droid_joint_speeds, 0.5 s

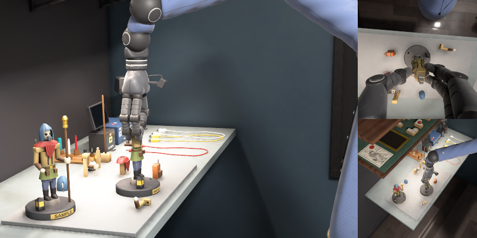R joints 122 21 -117 97 -69 29 57, 791 -40 184, 0 5 -100, -31 95 5, 26, tips 0 -24 175, 15 26 177, -15 25 178. Torso joints 579. Base. Camera -194 1239 548, 54 -82 -20, -84 -55 -2

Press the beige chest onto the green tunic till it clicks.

[-0.03, 0.00, 0.00, 0.00, 0.01, -0.03, 0.01, 0.92, 0.000, 0.000, 0.000, 0.000, 0.000, 0.000, 0.000, 0.000, 0.000, 0.000, 0.000, 0.000, 0.000]
